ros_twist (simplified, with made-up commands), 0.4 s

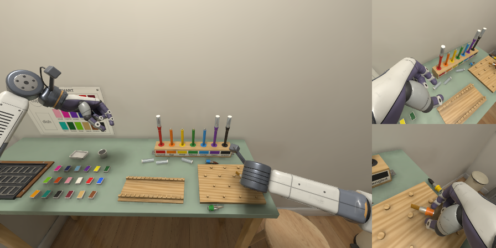R 547 -234 28, 31 18 -93, 50 -87 0, 13, tips 15 28 124, 15 67 126, 6 44 67, -10 40 59, -21 39 54. L 585 280 262, -26 -57 -78, -95 31 8, 13, tips 15 -27 124, 15 -66 126, 6 -43 74, -10 -40 66, -21 -39 60. Base. Camera 139 1 557, 84 1 -55, 1 -100 0

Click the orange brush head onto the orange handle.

right_twist: {linear: {x: 0.003, y: 0.003, z: 0.034}, angular: {x: -0.12, y: 0.20, z: 0.00}}
right_gripper: {position: 0.013}
right_thumb: {thumb_x: 0.000, thumb_y: 0.000, thumb_z: 0.000}
right_index: {index_x: 0.000, index_y: 0.000, index_z: 0.000}
right_middle: {middle_x: 0.000, middle_y: -0.001, middle_z: 0.013}
right_ring: {ring_x: 0.000, ring_y: -0.001, ring_z: 0.008}
right_little: {little_x: -0.001, little_y: 0.000, little_z: 0.003}
left_twist: {linear: {x: 0.000, y: 0.000, z: 0.000}, angular: {x: 0.00, y: 0.00, z: 0.00}}
left_gripper: {position: 0.013}
left_thumb: {thumb_x: 0.000, thumb_y: 0.000, thumb_z: 0.000}
left_index: {index_x: 0.000, index_y: 0.000, index_z: 0.000}
left_middle: {middle_x: 0.000, middle_y: 0.000, middle_z: 0.000}
left_ring: {ring_x: 0.000, ring_y: 0.000, ring_z: 0.000}
left_little: {little_x: 0.000, little_y: 0.000, little_z: 0.000}
cmd_vel: {linear: {x: 0.000, y: 0.000}, angular: {z: 0.000}}
